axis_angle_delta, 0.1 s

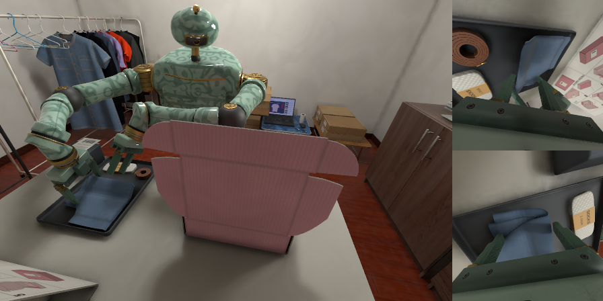R 587 -245 790, -19 0 -98, -98 -1 19, 100. L 535 -159 834, 53 -33 -78, 83 1 56, 48. Base. Camera 991 282 1266, -83 -14 -54, -19 98 4

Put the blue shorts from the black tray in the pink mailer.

right position: 0.2 -0.1 -0.6; rotation: 0.02 1.00 0.00 5.0; gripper: 9.6
left position: 0.1 0.0 -0.1; rotation: 0.25 0.96 -0.12 0.1
base: 0.0 0.0 0.0
